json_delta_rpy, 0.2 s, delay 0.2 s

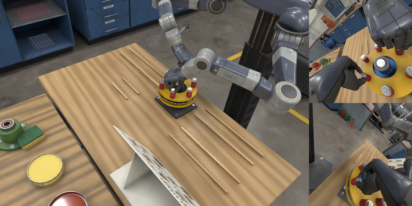R 376 -56 158, -1 0 -100, -21 98 1, 3, tips 13 34 123, 16 59 125, 6 45 62, -10 42 56, -22 42 51. L 504 34 158, 1 0 -100, -48 88 0, 2, tips 17 -35 124, 16 -61 125, 7 -45 63, -10 -42 57, -22 -42 51. Base. Camera 1051 695 896, -40 -59 -70, -85 53 4

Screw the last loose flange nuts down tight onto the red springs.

{"right": {"position": {"x": -0.9, "y": 0.2, "z": 0.0}, "rotation": {"roll": 0.0, "pitch": 0.1, "yaw": -7.0}, "grip": 0.00, "thumb": {"thumb_x": 1.0, "thumb_y": 0.9, "thumb_z": -0.8}, "ring": {"ring_x": 0.2, "ring_y": 0.8, "ring_z": -0.9}}, "left": {"position": {"x": 0.8, "y": 0.0, "z": -0.4}, "rotation": {"roll": -0.2, "pitch": 0.1, "yaw": -7.2}, "grip": 0.00}}
